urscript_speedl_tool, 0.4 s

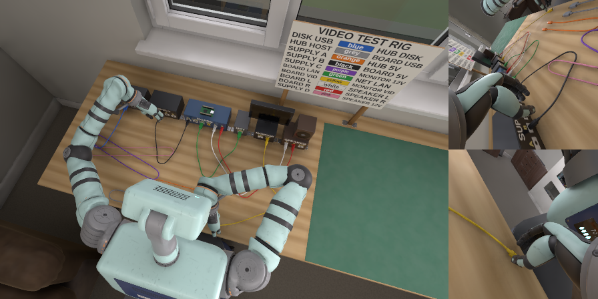R -43 999 100, -1 100 -1, 10 0 -100, 21, tips 12 23 105, 20 56 105, 5 56 105. L -304 942 529, 2 100 5, -96 0 29, 20, tips 13 -23 105, 20 -56 105, 5 -56 106. Base. Camera 1792, -1 93 38, 100 1 0

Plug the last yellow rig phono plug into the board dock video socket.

speedl(in_tool([0.000, -0.001, 0.052, 0.00, 0.00, 0.00]), a=5) # right
rq_move(190) # right
set_thumb([0.000, 0.000, 0.000]) # right
set_index([0.000, 0.000, 0.000]) # right
set_middle([0.000, 0.000, 0.000]) # right
speedl(in_tool([0.000, 0.000, 0.000, 0.00, 0.00, 0.00]), a=5) # left
rq_move(189) # left
set_thumb([0.000, 0.000, 0.000]) # left
set_index([0.000, 0.000, 0.000]) # left
set_middle([0.000, 0.000, 0.000]) # left
set_base([0.000, 0.000, 0.000])
